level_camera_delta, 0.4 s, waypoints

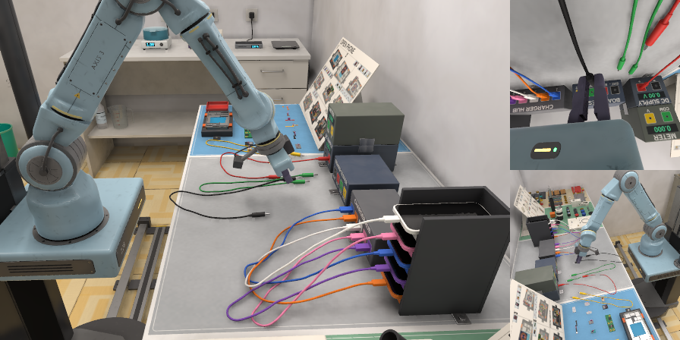R 77 473 827, 41 91 9, -21 0 98, 9. Base. Camera 532, 0 48 87, 100 0 0

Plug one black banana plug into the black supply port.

R495410526500506500491 B500500500
